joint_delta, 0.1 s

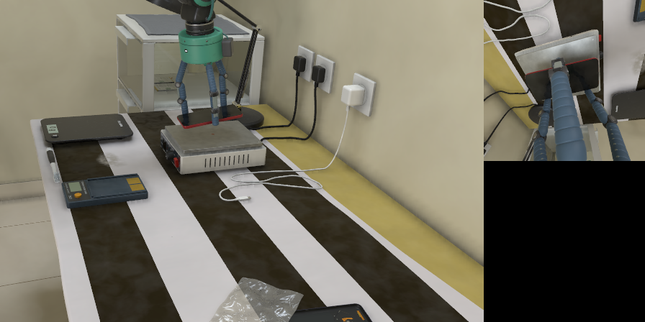R joints -59 25 49 76 -1 21 77, 407 632 790, 8 13 -99, -29 -94 -15, 97. Torso joints 165. Camera 938 -537 1242, -32 86 -41, 92 38 7

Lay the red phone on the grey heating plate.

R494518490482507520480495
